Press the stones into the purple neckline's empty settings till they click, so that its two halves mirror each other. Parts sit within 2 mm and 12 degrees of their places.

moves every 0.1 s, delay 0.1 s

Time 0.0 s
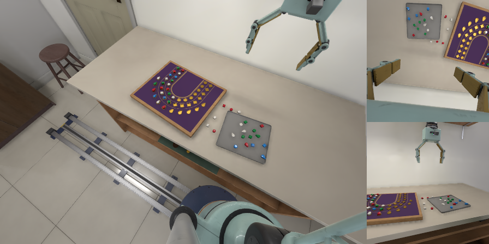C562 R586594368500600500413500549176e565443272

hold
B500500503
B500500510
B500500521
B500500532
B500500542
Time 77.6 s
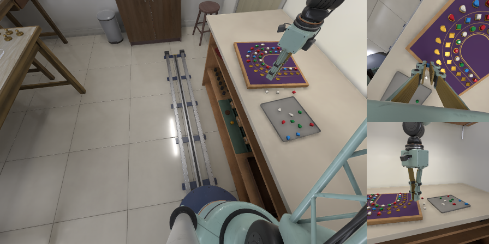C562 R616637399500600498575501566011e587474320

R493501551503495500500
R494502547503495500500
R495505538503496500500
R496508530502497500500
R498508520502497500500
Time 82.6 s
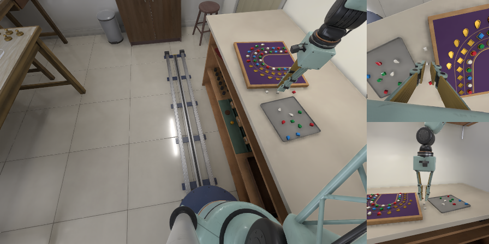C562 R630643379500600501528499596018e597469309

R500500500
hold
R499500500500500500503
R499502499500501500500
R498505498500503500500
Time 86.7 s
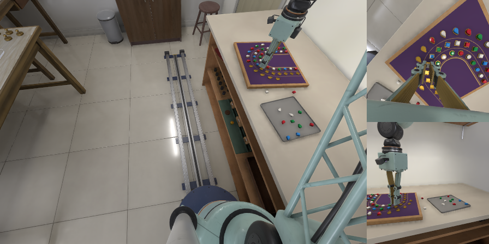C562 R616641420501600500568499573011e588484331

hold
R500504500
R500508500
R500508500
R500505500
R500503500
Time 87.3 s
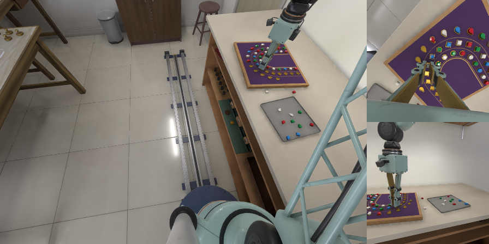C562 R616644420500600500568500573011e588485332

R500504500
R500505500
R500508500
R500512500
R500515500
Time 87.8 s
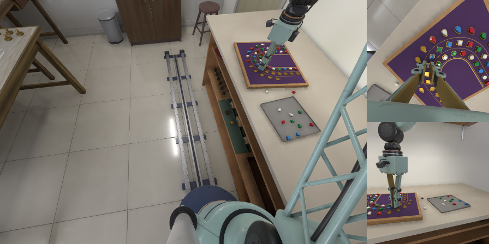C562 R616645420501600500568499573011e588486333

R500519500
R500521500
R500522500
hold
hold
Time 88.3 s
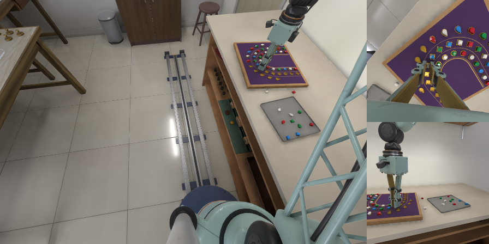C562 R616645420501600501568499573011e589486333

R500511500
R500502500500500500510
R500500500500500500507
hold
hold
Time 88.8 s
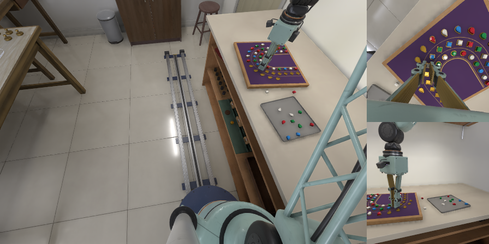C562 R616645420500600501568499573018e588485332

R499498500
R500493500
R501488499500499500500
R507484493500494500500
R513485485500487500503
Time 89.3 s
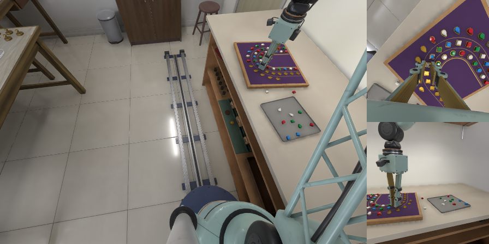C562 R617640419501600501565499576018e588483329

R522491476500481500500
R528497469499477500500
R533500464499475500500
R535500462499475500500
R536499460499475500500
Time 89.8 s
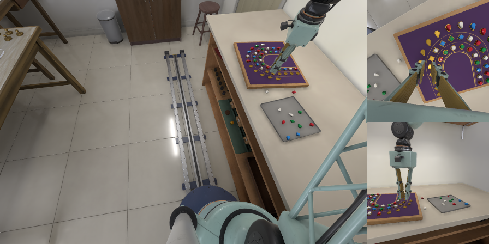C562 R630638404500600501533499594021e596476319

R535502461499474500500
R534504463499474499500
R531507466499475499500
R525510472498478499500
R520510478498482499500
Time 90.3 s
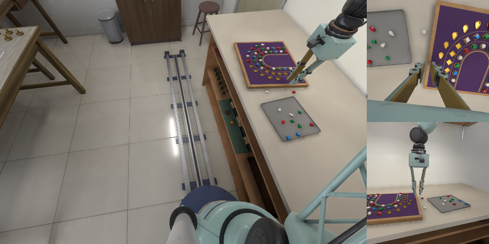C562 R647640385499600502487498599021e607473310

R513509486498487499500
R508506491499492499500
R503503497499496499500
hold
hold
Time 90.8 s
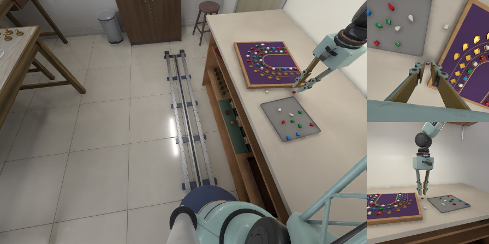C562 R653643379500600501469499595021e610474309

hold
R499510500500501500500
R499519500500502500500
R500519500
R500510500
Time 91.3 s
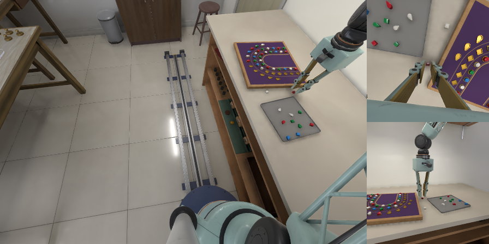C562 R652649379500600500471500596021e611477312

R500504500
hold
hold
R500500500500500500479
hold
hold
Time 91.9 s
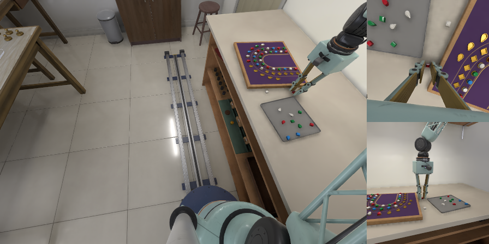C562 R652650379500600500471500596021e611477313

hold
hold
hold
hold
hold
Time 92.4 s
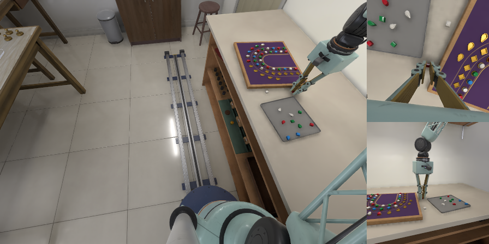C562 R652650379500600500471500596011e611477313

hold
hold
R500489500
R499479501
R493476507500496500500
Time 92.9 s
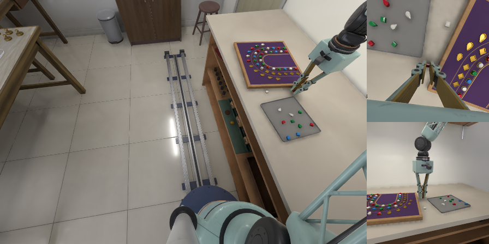C562 R652646380500600500471500596011e610475311

R486482516500492500500
R477485526499488500500
R471486533500486500500
R466492539500484500500
R465497541501484500500
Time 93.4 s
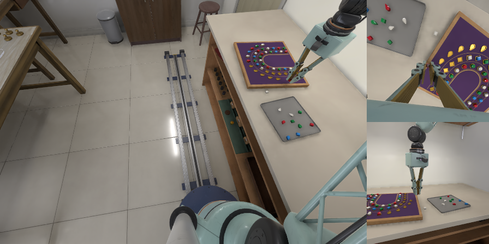C562 R638638396501600499448501585011e600474315

R466500541501484501500
R468501536501485501500
R474504530501487501500
R480507523502489501500
R487506516502492501500
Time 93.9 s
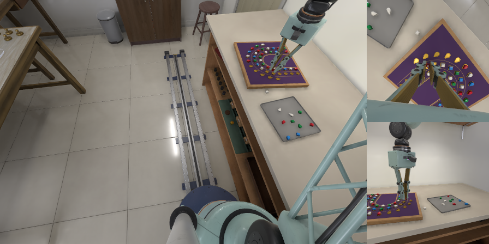C562 R624639411501600499430501571011e592480325

R492505509502495501500
R497504504501497501500
R500503501
R500502500
R500501499
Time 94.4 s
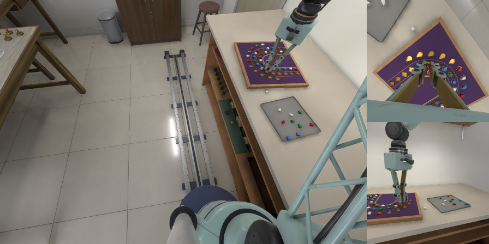C562 R622641414500600500426500568011e592482327

hold
hold
R500504500
R500508500
R500509501
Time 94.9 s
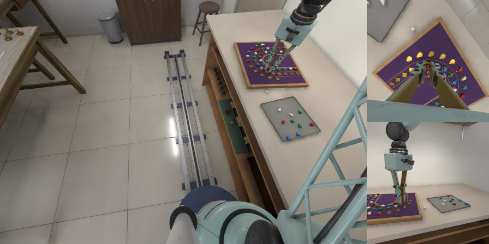C562 R622643414500600500426500568011e592483328

R500505500
R500504500
R500504500
R500506500
R500509500
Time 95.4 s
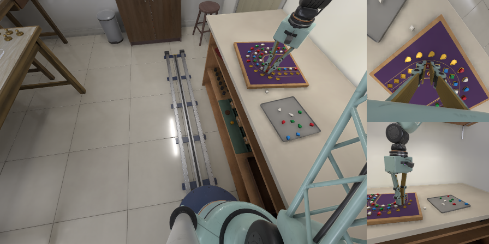C562 R622645414500600500426500568011e592484329

R500512500
R500516500
R500519500
R500521500
R500522500
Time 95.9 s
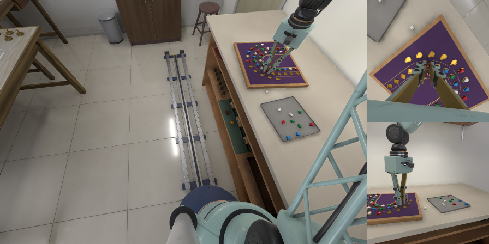C562 R623645414500600501426500568011e593484330

hold
hold
R500511500
R500502500500500500510
R500500500500500500507
hold
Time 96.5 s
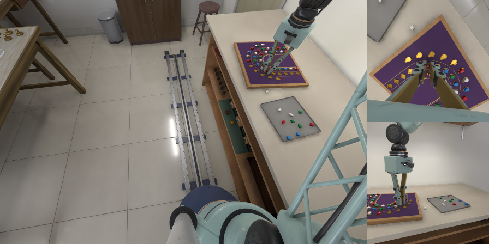C562 R622645414500600500426500568016e592483329

hold
R500498500
R500493500
R500488498500501500500
R501485490500503500500
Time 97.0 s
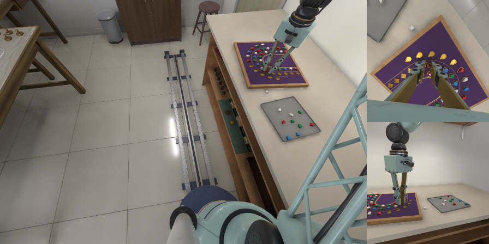C562 R622641413500600500427500569018e592482327

R503485479500506500500
R505490466500508500500
R506497457500510500500
R506500450499511500500
R506500446499512500500
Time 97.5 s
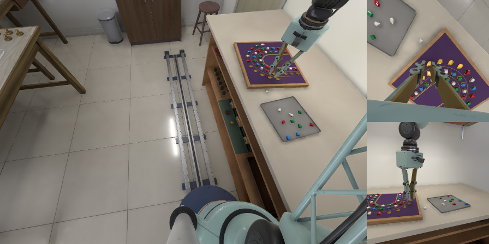C562 R625638392501600502440499580018e592472315

R507500444499512501500
R507500444498511501500
R508500444498511500500
R507500444498511500500
R507502444498511500500
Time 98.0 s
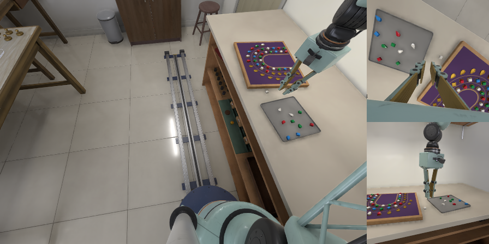C562 R629638362500600503458498591018e595461298

R508505446497511500500
R507509449497511500500
R506511453498511500500
R505511461498510500500
R504509469498508500500
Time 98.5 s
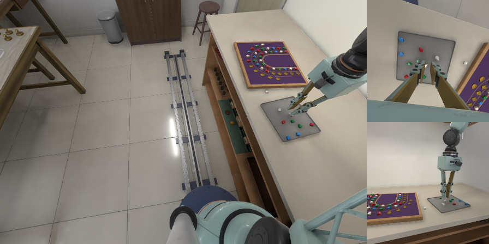C562 R632643338500600502477498597018e599456288

R503508480498506500500
R502505488498504500500
R501503495
hold
hold
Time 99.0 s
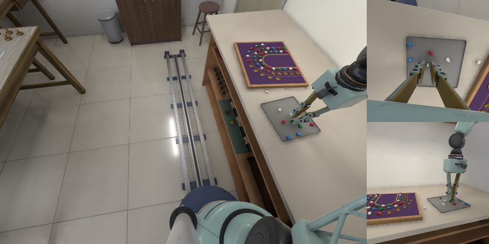C562 R633645333500600501481499598018e601456286

R507495502
R514490503
R521484504
R525482505
R525482504
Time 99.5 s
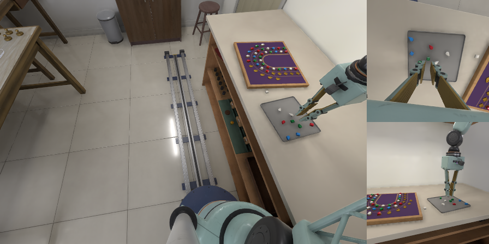C562 R641639335500600501481499598018e602455283

R522485504
R516490503
R510494502
R504497501
hold
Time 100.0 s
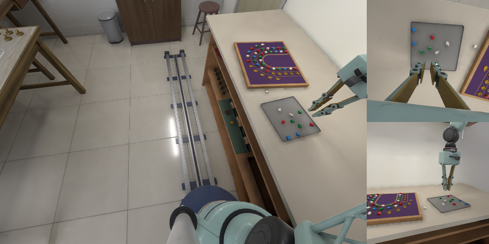C562 R648634336500600500481499598019e604455281

R500500500
hold
R499500500
R491503498
R482506497500501500500
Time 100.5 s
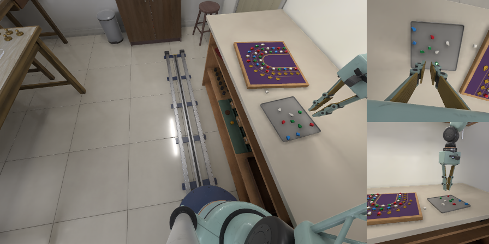C562 R646635336500600500481500598018e603455281

R473511495
R470516494500501500500
R473518495500501500500
R481518497
R490514498500501501500
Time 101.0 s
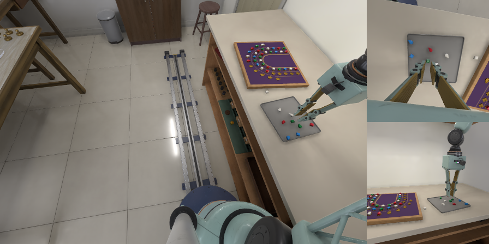C562 R634642333501600500483500599019e599455285

R496510499
R499505499
hold
hold
hold
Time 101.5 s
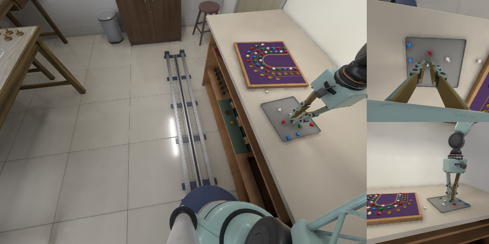C562 R633645333500600500484500599018e601457287

R507495501
R514490502
R522484503
R526482505
R525482504
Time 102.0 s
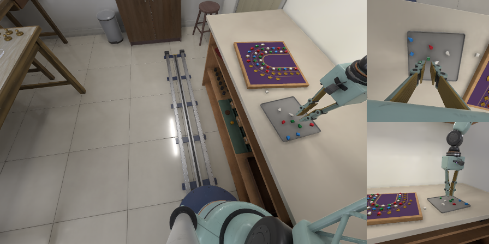C562 R641639334500600501484499599019e602455283

R521485504
R515490502
R510494501
R505497501
hold
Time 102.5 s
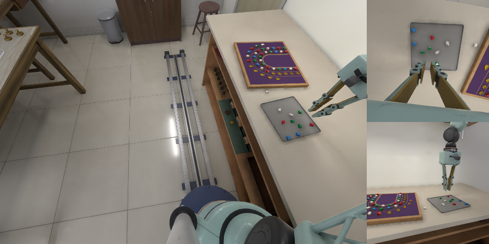C562 R648634336500600500484499599018e604455280

hold
hold
R491503499
R481506497
R472511496500501500500
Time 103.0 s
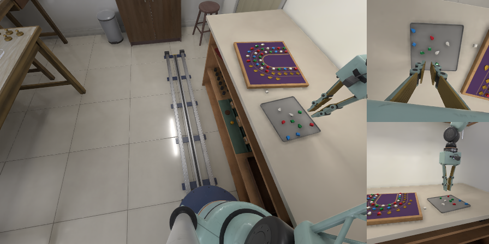C562 R645635335500600500484500599018e602454281

R469515494
R474518496
R482518497500501501500
R490515498500501501500
R495511499
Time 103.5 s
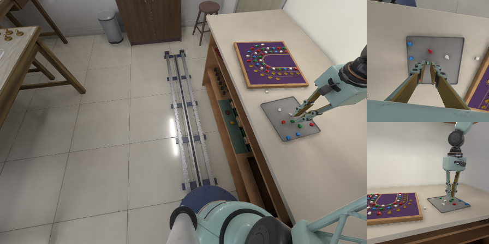C562 R633644333501600500486500599018e600456286

hold
hold
hold
hold
R507496501
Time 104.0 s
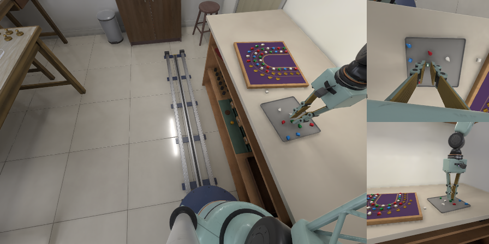C562 R633645333500600500486500599018e601457287

R514490502
R522484503
R526481504
R525483503
R521486503
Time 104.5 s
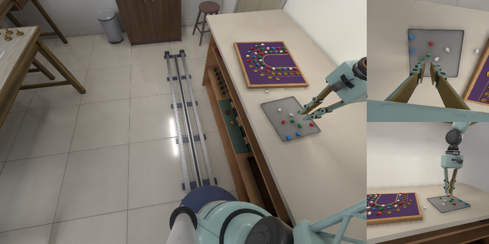C562 R644637335499600501486499599019e603455282

R515490502
R510493501
R505496501
hold
hold
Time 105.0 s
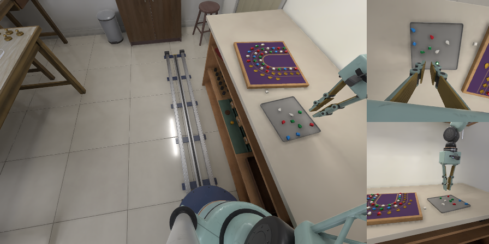C562 R649634335500600500486500599018e604455280

hold
R491503499
R482507497
R472512496
R468516495
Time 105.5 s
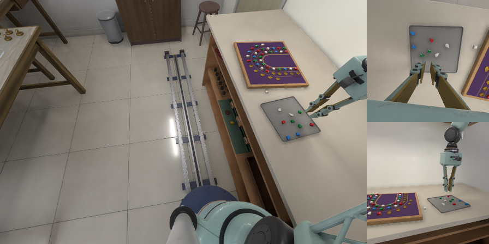C562 R642637334500600500486500599019e601454281

R473518496
R481517497
R490514499500499501500
R496510500
R500506499
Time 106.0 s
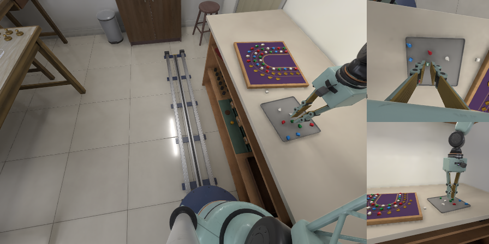C562 R633645333501600500485500599018e600456287

hold
R500500500
hold
R501499501
R507495501
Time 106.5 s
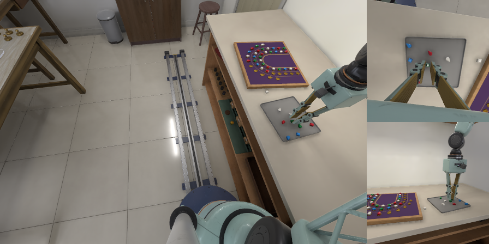C562 R633645333500600500485500599019e601457287

R513490502
R521485503
R525481504
R526482503
R521485503
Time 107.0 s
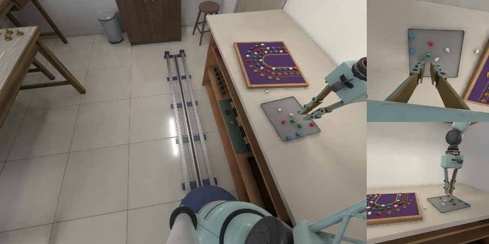C562 R644637335500600501485499599018e603455282

R515490503
R510493502
R505497501
hold
hold
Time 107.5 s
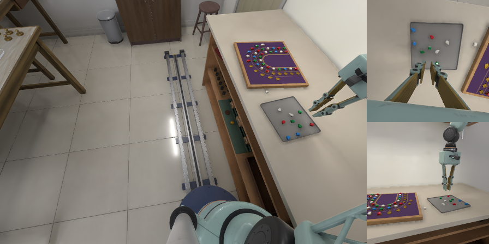C562 R648634336500600500485500599018e604455280

R491503499
R482506497
R473511496
R469515495
R473518496
